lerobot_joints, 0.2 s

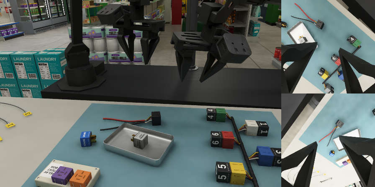R joints 52 19 69 -2 93 79, 343 -120 1035, 2 -2 -100, 46 89 -1, 50. L joints 47 40 40 16 94 75, 398 29 1007, -14 -26 -96, -47 87 -17, 50. Camera 912 37 1196, -88 -24 -41, -24 97 -4
{"right_j1.pos": 51.8, "right_j2.pos": 18.6, "right_j3.pos": 68.8, "right_j4.pos": -1.6, "right_j5.pos": 93.0, "right_j6.pos": 78.8, "right_grip.pos": 76, "left_j1.pos": 46.6, "left_j2.pos": 40.1, "left_j3.pos": 40.3, "left_j4.pos": 16.3, "left_j5.pos": 94.1, "left_j6.pos": 75.5, "left_grip.pos": 76}

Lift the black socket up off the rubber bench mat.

{"right_j1.pos": 52.0, "right_j2.pos": 21.6, "right_j3.pos": 67.5, "right_j4.pos": -1.4, "right_j5.pos": 91.6, "right_j6.pos": 85.8, "right_grip.pos": 76, "left_j1.pos": 44.7, "left_j2.pos": 46.1, "left_j3.pos": 32.6, "left_j4.pos": 19.2, "left_j5.pos": 93.8, "left_j6.pos": 80.9, "left_grip.pos": 76}
